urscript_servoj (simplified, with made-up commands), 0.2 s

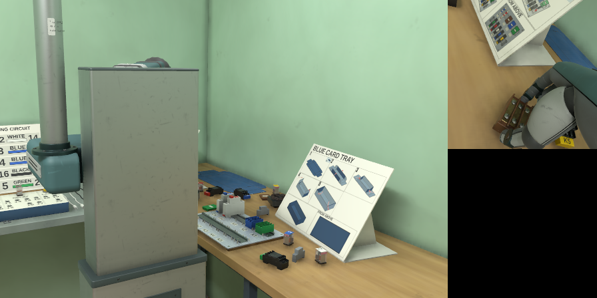R joints 39 76 75 -10 19, 591 -399 23, 16 12 -98, 59 -81 0, 28, tips 15 16 124, 15 74 126, 6 43 69. Torso joints 792. Base. Camera -1022 361 556, 84 -52 -19, -52 -85 2
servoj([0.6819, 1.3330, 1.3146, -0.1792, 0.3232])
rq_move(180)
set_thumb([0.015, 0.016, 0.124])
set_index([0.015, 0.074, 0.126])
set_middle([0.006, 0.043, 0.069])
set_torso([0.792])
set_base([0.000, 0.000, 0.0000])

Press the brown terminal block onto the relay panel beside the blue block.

servoj([0.6823, 1.2798, 1.3611, -0.1738, 0.3230])
rq_move(222)
set_thumb([0.016, 0.038, 0.119])
set_index([0.018, 0.053, 0.120])
set_middle([0.006, 0.043, 0.067])
set_base([0.000, 0.000, -0.0003])
